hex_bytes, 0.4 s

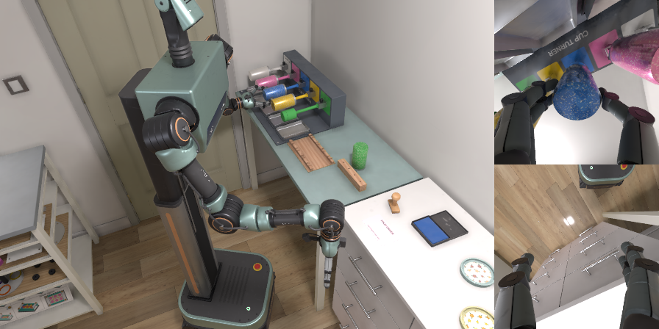R 155 1045 667, 0 100 0, 21 0 98, 126, tips 0 -75 146, 12 74 147, -12 74 147. L 6 1020 1689, 95 -3 32, -29 -50 81, 53, tips 0 37 145, 12 -34 146, -12 -33 147. Base. Camera 1976, -7 66 74, 99 10 0

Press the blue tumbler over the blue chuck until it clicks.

8067FF7FD8008008000008008008008008008008008008008177FF854800800800B258008008008008008008008008007FA7FC805
